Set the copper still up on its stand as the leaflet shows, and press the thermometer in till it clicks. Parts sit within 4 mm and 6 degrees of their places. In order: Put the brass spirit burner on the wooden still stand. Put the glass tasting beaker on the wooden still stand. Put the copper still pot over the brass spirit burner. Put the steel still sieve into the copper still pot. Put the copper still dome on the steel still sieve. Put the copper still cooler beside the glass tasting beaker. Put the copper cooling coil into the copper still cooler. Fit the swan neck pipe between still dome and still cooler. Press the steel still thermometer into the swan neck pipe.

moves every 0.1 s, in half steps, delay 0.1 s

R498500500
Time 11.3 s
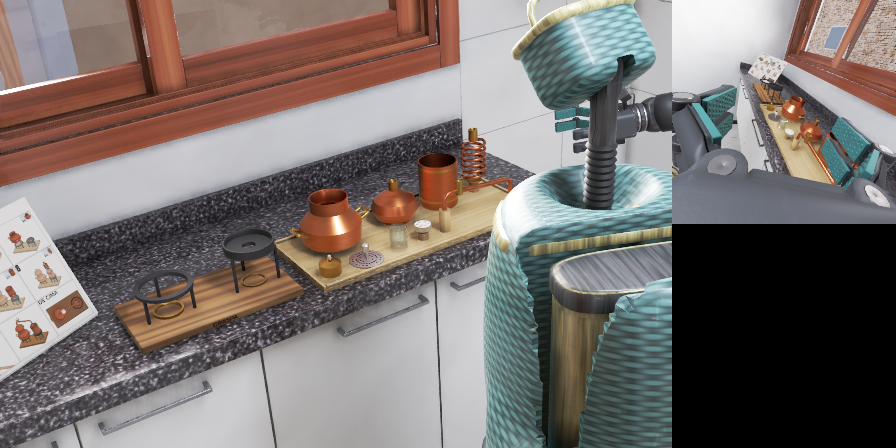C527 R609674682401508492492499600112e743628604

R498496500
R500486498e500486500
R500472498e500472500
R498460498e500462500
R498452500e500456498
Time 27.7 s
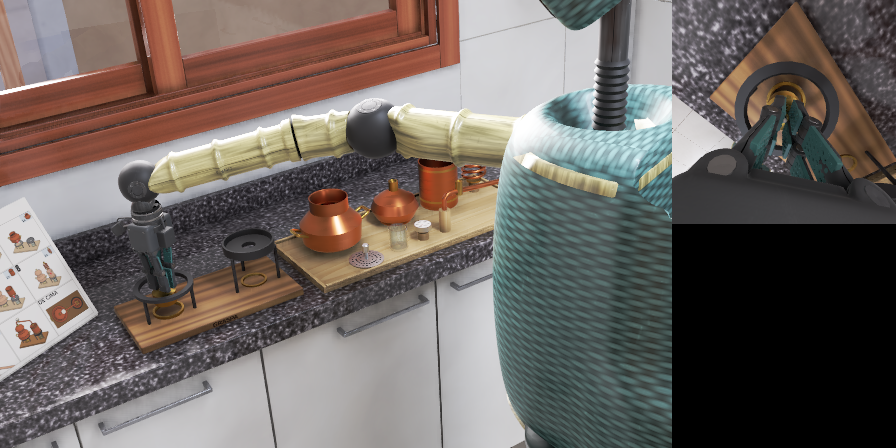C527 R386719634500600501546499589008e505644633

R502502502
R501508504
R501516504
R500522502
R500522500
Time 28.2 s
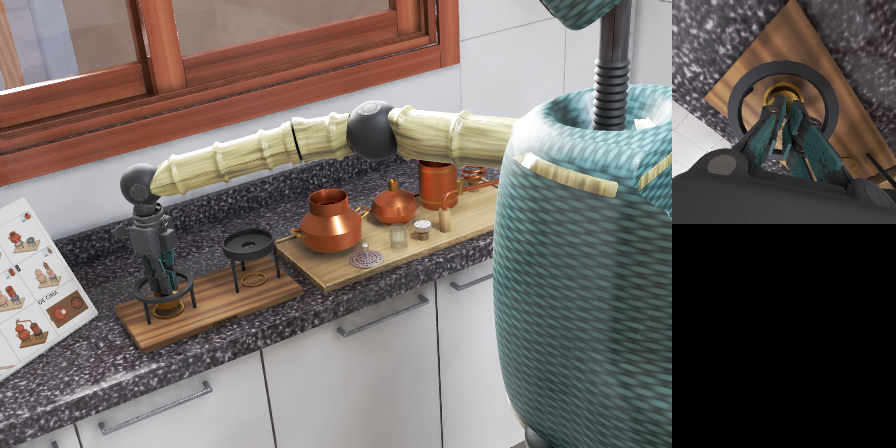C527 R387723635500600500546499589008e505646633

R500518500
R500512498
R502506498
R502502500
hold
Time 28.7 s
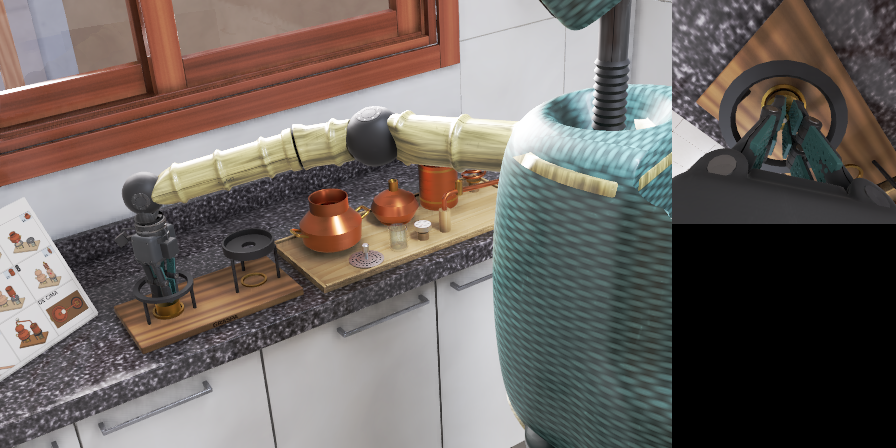C527 R387726635500600501546499589008e505648633

R500498498
hold
R500498500
R500500502500500500514
R500500500
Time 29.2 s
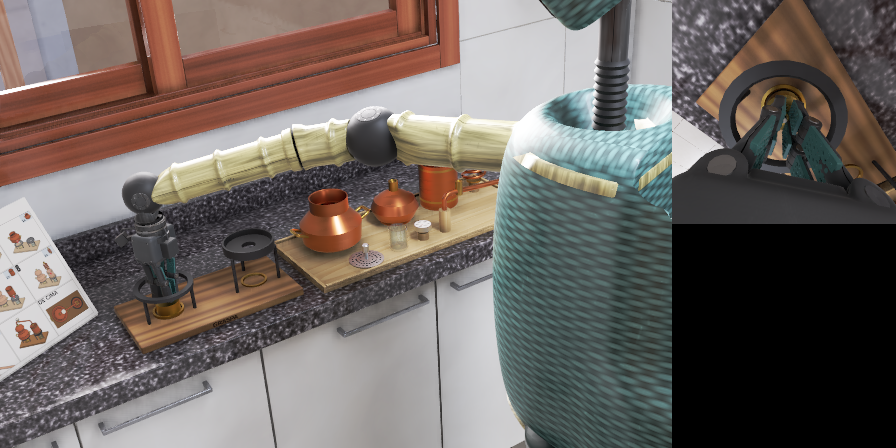C527 R387726635500600500546499589010e505648632

hold
hold
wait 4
R502498500
hold
hold
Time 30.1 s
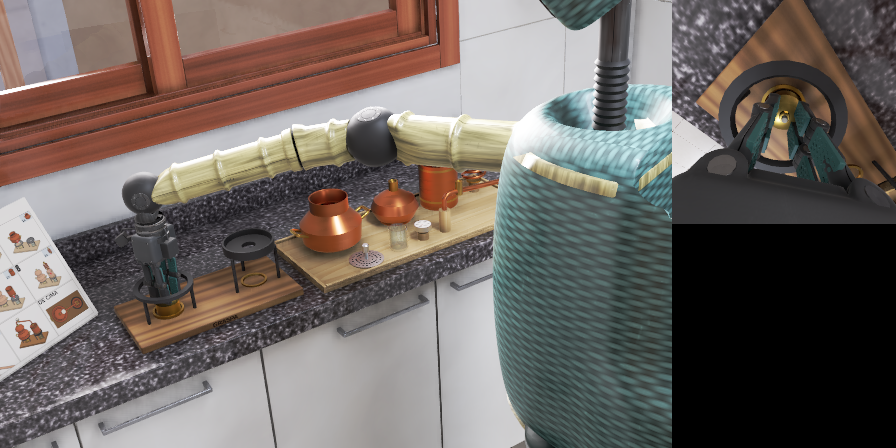C527 R387726635500600500546499589022e505648633

hold
R500488500
R500474500
R500450500
R502434500
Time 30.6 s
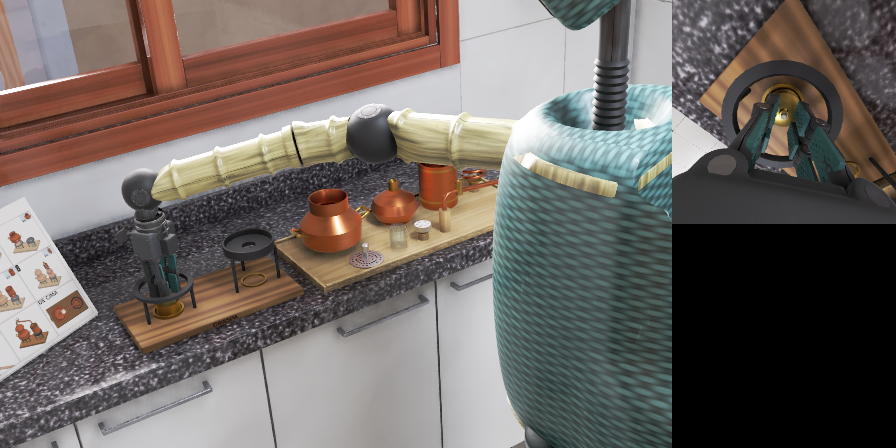C527 R387722635500600500546499589022e506645633

R507428503500500502500
R515432503503500504500
R533444510506504507500
R552456516510506510536
R574466522513508514500
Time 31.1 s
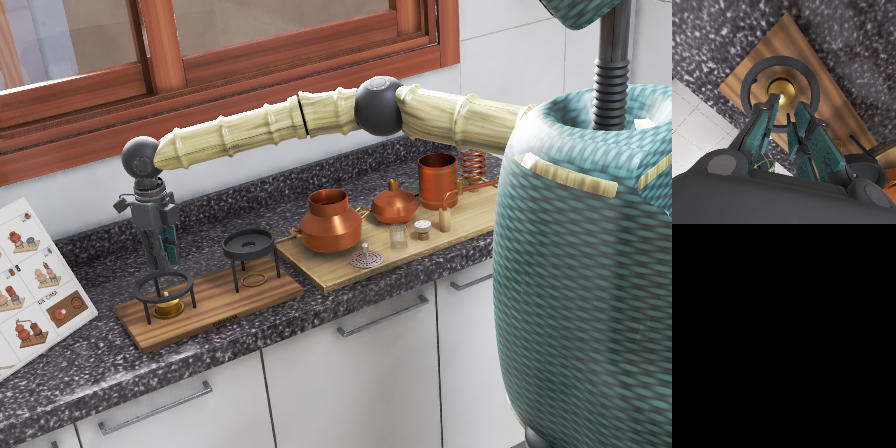C527 R392705637496600505548498588022e516631646

R588478523516510517500
R599488527518510519500e602452587
R601496526518510519500
R602504528518510519500
R604506530518510519500
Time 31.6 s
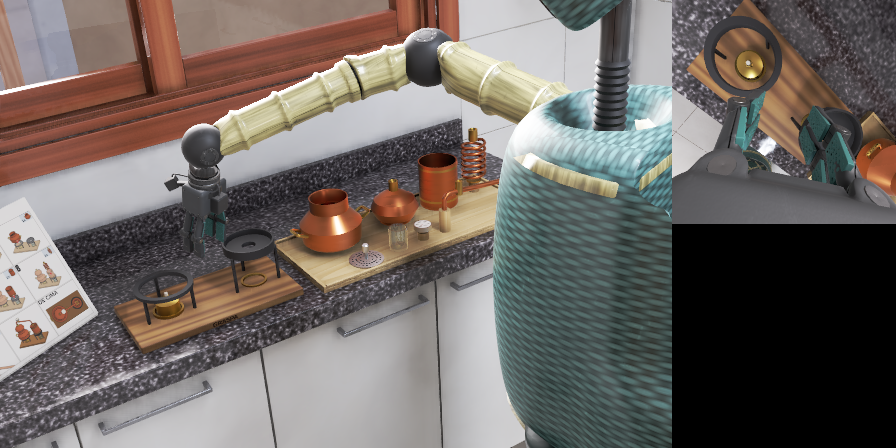C527 R417701643479595522556493582058e543616668

R604510528518510519500
R601512526518510519500
R599516527518512519500e581490538
R599518527518512519500e577502535
R601520526520510516500e576506533
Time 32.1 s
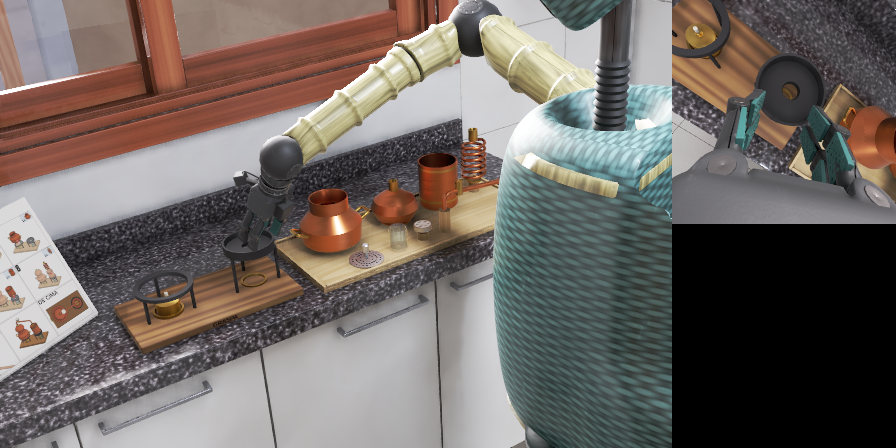C527 R446704651465584541566491575058e567611680

R601518526520510518500
R599520527520512518500
R599522527520512518500
R598522529520510518500
R598524531520510518500
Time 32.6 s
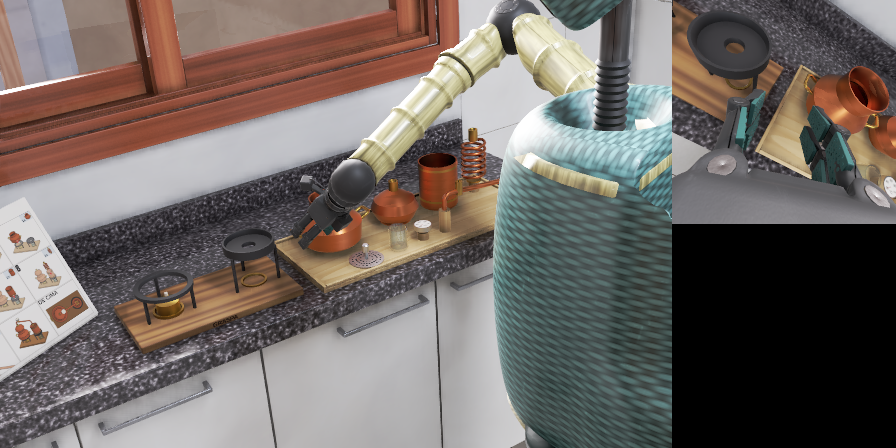C527 R474709658455567559574491566058e588617688

R598524531520512518500
R600526530522512520500
R599530533522512520500
R597532535520512518500
R594534538520512518500
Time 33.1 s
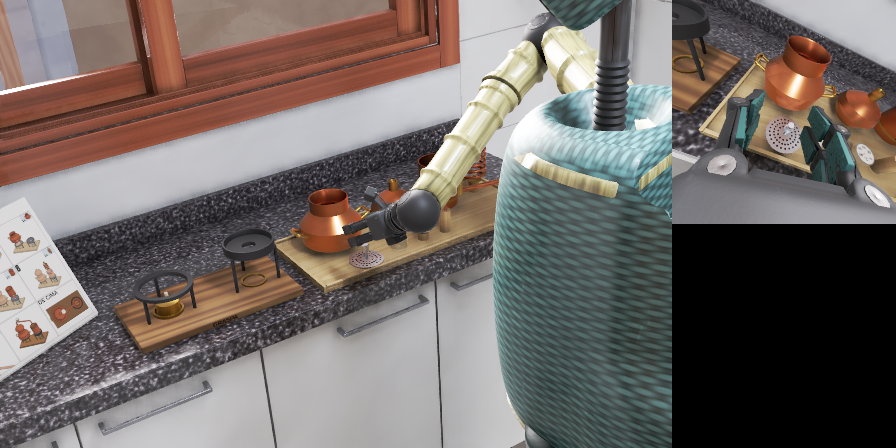C527 R501716667451546574582495557058e608629692

R592538540522512518500
R578544541519510514500
R557546539513508512500
R531540530507504507500
R510528520504502501500
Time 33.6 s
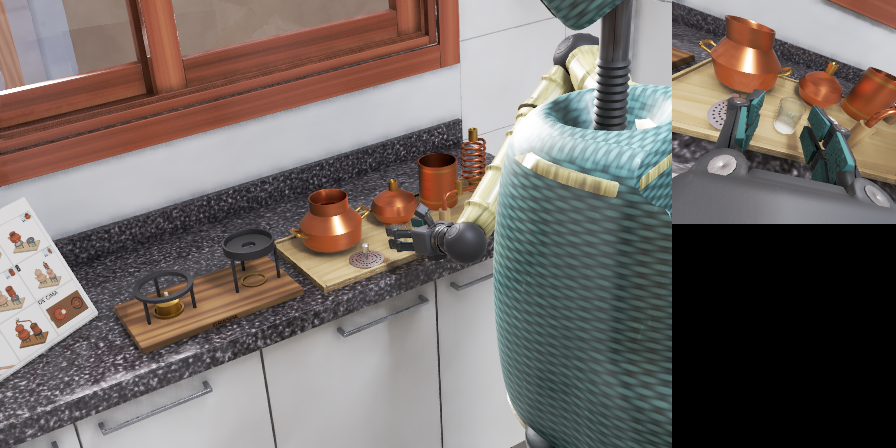C527 R521727677452527583587500550058e621640693

R500514510
R498504502
hold
hold
R498500498
hold
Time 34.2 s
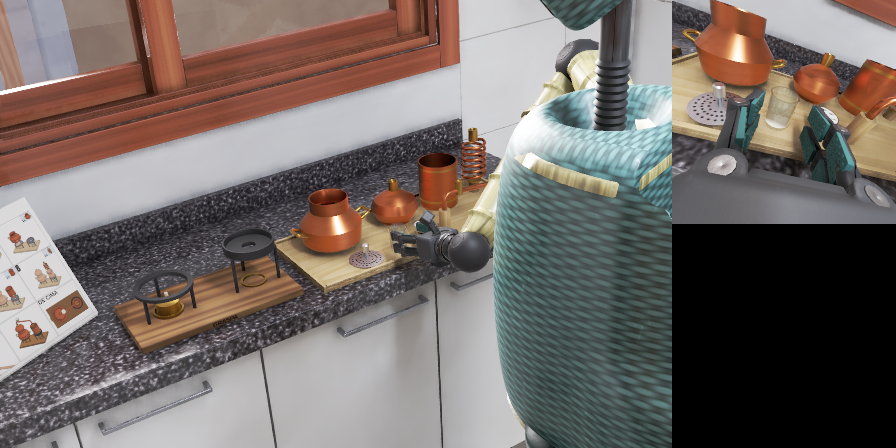C527 R522730679452526584587500550058e620641693

R495500503
R488502511
R482506520
R478510531
R479510535
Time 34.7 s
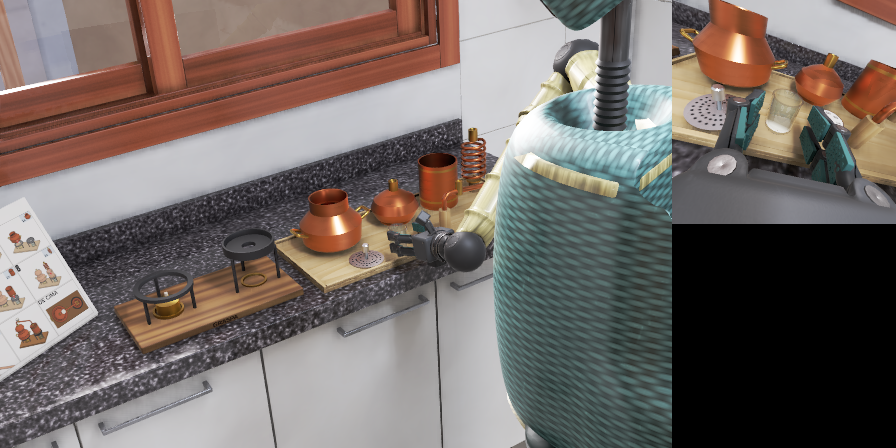C527 R518731683452526584587500549058e619641693

R484508530
R489504517
R495502507
hold
hold
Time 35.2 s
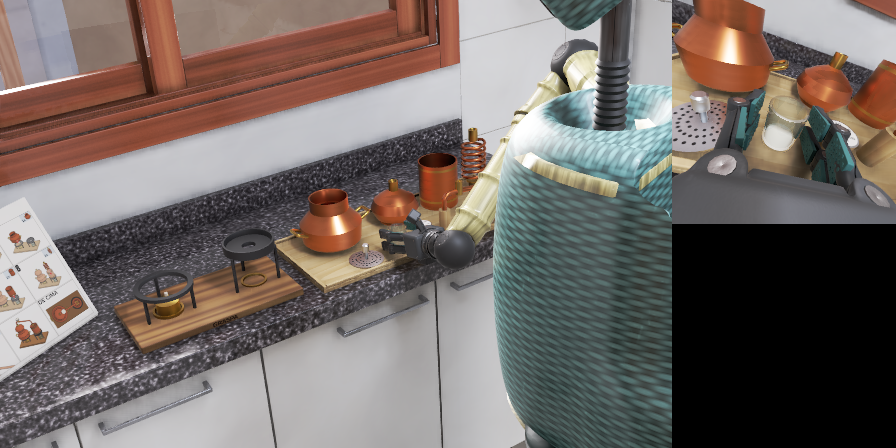C527 R515733689452526584587500550058e618641693

R500498498500500500481
hold
hold
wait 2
R502500500500500500496
hold
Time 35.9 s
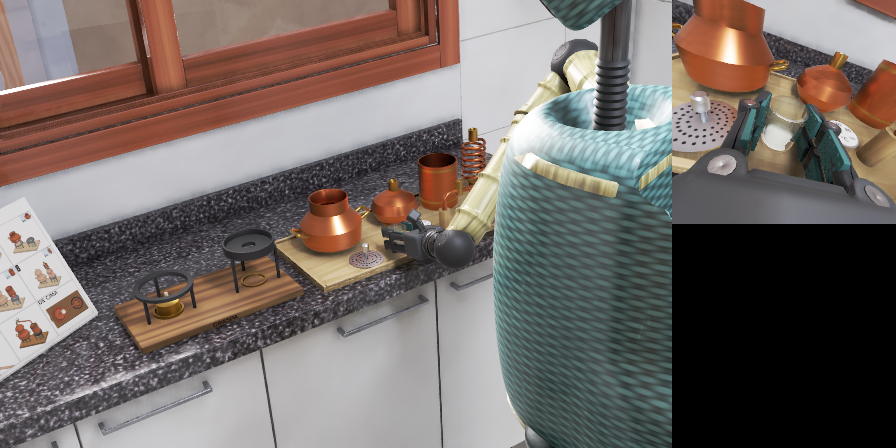C527 R515733689452526584587500550043e618641693

hold
hold
hold
R500490498
R498476498
R491458494
